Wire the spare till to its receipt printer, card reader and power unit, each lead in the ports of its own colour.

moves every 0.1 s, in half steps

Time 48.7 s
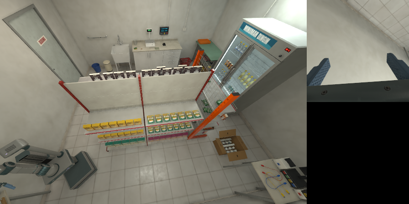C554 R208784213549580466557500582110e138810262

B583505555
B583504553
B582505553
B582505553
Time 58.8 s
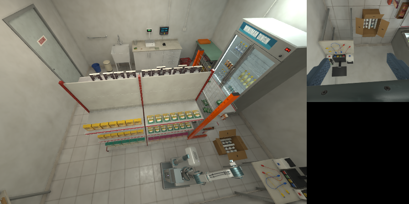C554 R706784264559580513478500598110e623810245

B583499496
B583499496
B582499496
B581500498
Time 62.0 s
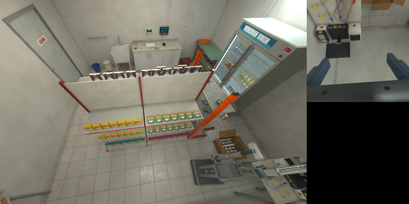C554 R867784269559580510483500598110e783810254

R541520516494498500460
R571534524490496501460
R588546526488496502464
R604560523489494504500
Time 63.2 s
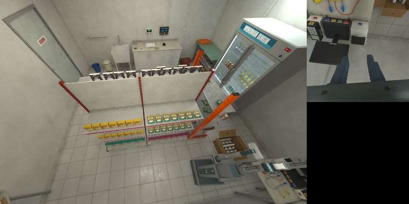C554 R922825272552585503471514595034e811811266

R585606462501494504500
R576610455503496503500
R572610450504496501500
R564612446506496500500
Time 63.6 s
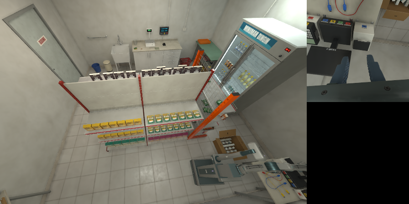C554 R938847264550586506467512594034e822814266

R559612443506496500500
R553614441508498499500
R547614439510498497500
R540616435511500496500
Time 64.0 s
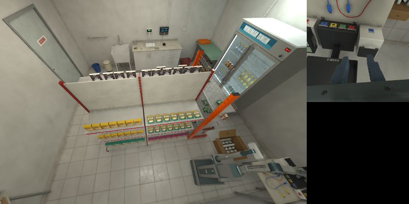C554 R949870252550586512465507594034e833819263

R537616431513500494500
R532614429514502491500
R526612424513504487500
R522612424512506484500
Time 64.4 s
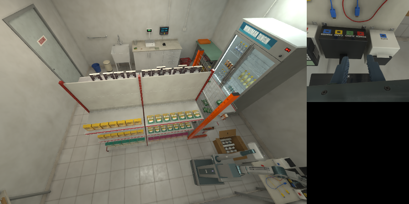C554 R956893237555582519467501594034e842824254

R520612424513506481500e535532440
R521614428510508478500
R522614436505510477500
R518610458503508482500
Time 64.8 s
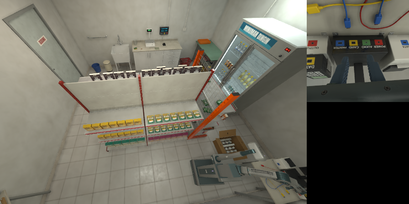C554 R960917223566572520472499596034e850831241

R515598481501504489500
R512578498
R508554504
R504528505
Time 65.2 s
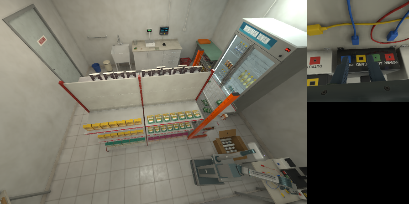C554 R962933220570569519474499597034e855839232

R501510502
hold
hold
R518520503499502498500
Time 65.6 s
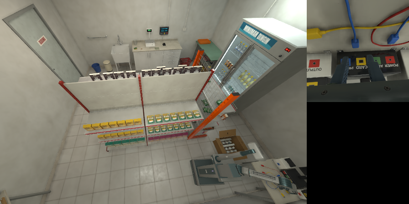C554 R962935220570569519474500596034e855839231

R535540505497506499500
R542550506
R533542506500504500500
R520534504
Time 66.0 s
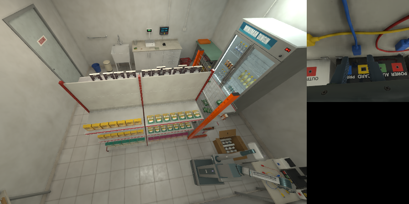C554 R969943222570569517477500597034e861847230

R513528502
R506516500
hold
R500500500
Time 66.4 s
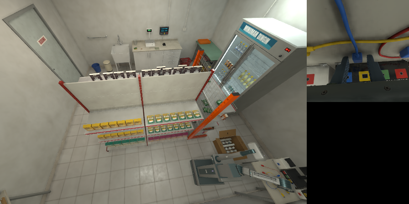C554 R971947222570569516477500597034e863850229

R500500500500500500466
hold
hold
hold
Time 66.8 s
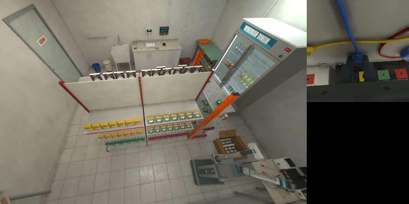C554 R971947222570569516477500597017e863850229

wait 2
R500476500
R497450497500502500500
R489424485499506498500
R485424473501512496500
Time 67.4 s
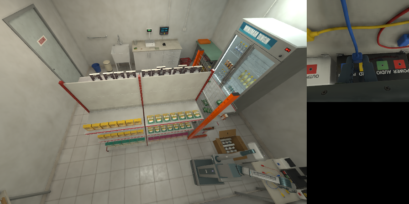C554 R970939221571569515479500598017e860845232

R498468467501514496500e485484500
R519524473501512496500e514522485
R532552488
R530542495
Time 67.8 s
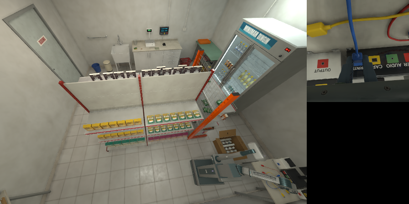C554 R972939216574567510486500599017e861846230

R516518499
hold
R501500502
hold
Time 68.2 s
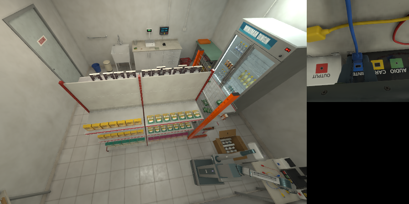C554 R974941216574566510486501599017e863849230

hold
hold
R513496500502502499500
R523492499
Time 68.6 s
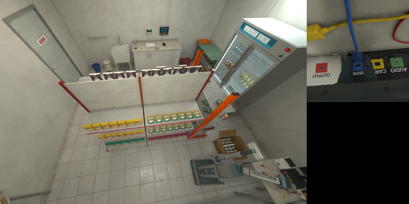C554 R976941216574566510487500599017e863849230

R530492501
R525494500499502498500
R521498502
R517500501
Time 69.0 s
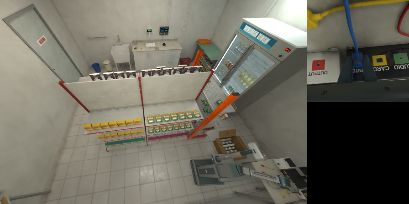C554 R981940216575566509488500599017e866852233

hold
hold
hold
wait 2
R502498499
